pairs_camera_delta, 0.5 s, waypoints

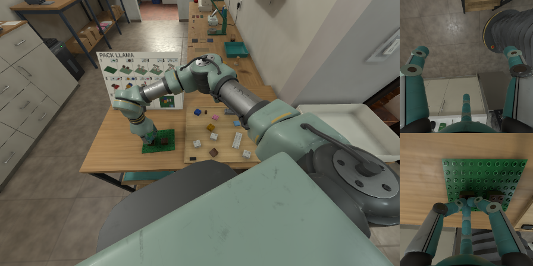R -242 29 641, -1 56 83, 92 33 -21, 1, tips 0 -7 147, 9 5 147, -7 4 147. L -519 179 203, 0 56 83, 89 -37 25, 142, tips 0 82 147, 71 -41 147, -71 -41 147. Base. Head -27 56. Camera 1437, 0 -56 -83

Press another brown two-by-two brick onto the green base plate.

R: position x=+1 y=+9 z=+13 rotation rx=+0.0 ry=+0.1 rz=+0.0 grip=-1 thumb thumb_x=+0 thumb_y=+12 thumb_z=-6 index index_x=-14 index_y=-8 index_z=-8 middle middle_x=+15 middle_y=-9 middle_z=-8 | L: position x=+0 y=+0 z=+0 rotation rx=+0.0 ry=+0.1 rz=+0.0 | base forward=+0 left=+0 turn_left=+0.0
